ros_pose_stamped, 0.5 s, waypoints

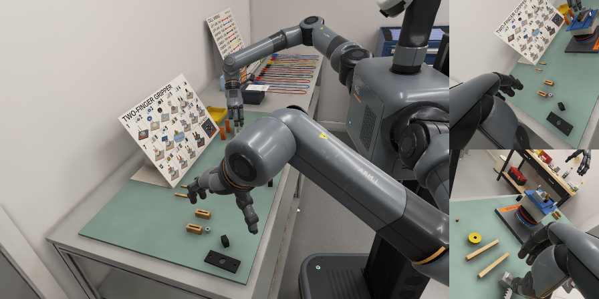R 488 -354 87, -1 5 -100, -6 100 5, 32, tips 17 23 123, 26 71 124, 6 70 124, -13 40 67. L 482 318 252, 0 0 -100, -70 72 0, 96, tips 17 22 117, 30 -115 118, 6 -116 119, -19 -116 116. Base. Camera 425 713 660, 11 -83 -55, -99 -7 -9
right_pose: {position: {x: 0.4884, y: -0.3544, z: 0.0871}, orientation: {x: 0.029, y: -0.999, z: -0.027, w: 0.003}}
right_gripper: {position: 0.0316}
right_thumb: {thumb_x: 0.0168, thumb_y: 0.0227, thumb_z: 0.1235}
right_index: {index_x: 0.0257, index_y: 0.0712, index_z: 0.1244}
right_middle: {middle_x: 0.0056, middle_y: 0.0705, middle_z: 0.1243}
right_ring: {ring_x: -0.0131, ring_y: 0.0402, ring_z: 0.0666}
left_pose: {position: {x: 0.4820, y: 0.3178, z: 0.2516}, orientation: {x: -0.377, y: 0.926, z: 0.001, w: 0.002}}
left_gripper: {position: 0.0960}
left_thumb: {thumb_x: 0.0168, thumb_y: 0.0215, thumb_z: 0.1168}
left_index: {index_x: 0.0301, index_y: -0.1154, index_z: 0.1181}
left_middle: {middle_x: 0.0056, middle_y: -0.1162, middle_z: 0.1192}
left_ring: {ring_x: -0.0189, ring_y: -0.1157, ring_z: 0.1156}
base: {forward: 0.0000, left: 0.0000, turn_left: 0.000}

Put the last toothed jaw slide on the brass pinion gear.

right_pose: {position: {x: 0.4919, y: -0.3533, z: 0.0326}, orientation: {x: 0.014, y: -1.000, z: -0.028, w: -0.002}}
right_gripper: {position: 0.0319}
right_thumb: {thumb_x: 0.0167, thumb_y: 0.0225, thumb_z: 0.1235}
right_index: {index_x: 0.0257, index_y: 0.0708, index_z: 0.1245}
right_middle: {middle_x: 0.0056, middle_y: 0.0699, middle_z: 0.1239}
right_ring: {ring_x: -0.0132, ring_y: 0.0404, ring_z: 0.0661}
left_pose: {position: {x: 0.4815, y: 0.3179, z: 0.2519}, orientation: {x: -0.377, y: 0.926, z: 0.001, w: 0.002}}
left_thumb: {thumb_x: 0.0170, thumb_y: 0.0217, thumb_z: 0.1170}
left_index: {index_x: 0.0300, index_y: -0.1154, index_z: 0.1182}
left_middle: {middle_x: 0.0056, middle_y: -0.1165, middle_z: 0.1192}
left_ring: {ring_x: -0.0192, ring_y: -0.1157, ring_z: 0.1155}
base: {forward: 0.0001, left: 0.0000, turn_left: 0.000}
